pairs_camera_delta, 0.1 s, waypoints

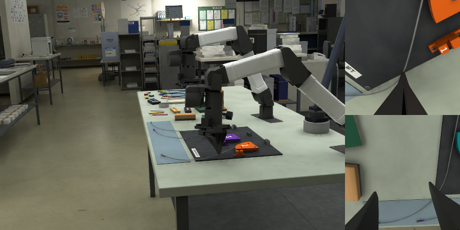R 116 -76 1797, 2 98 21, 27 20 -94, 75. L 157 119 1353, -3 100 6, 78 5 -62, 0. Camera 437, -4 -98 -21

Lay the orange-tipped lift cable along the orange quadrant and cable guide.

R: position x=+0 y=+0 z=+0 | L: position x=+19 y=+2 z=-13 rotation rx=-1.1 ry=-11.3 rz=-2.5
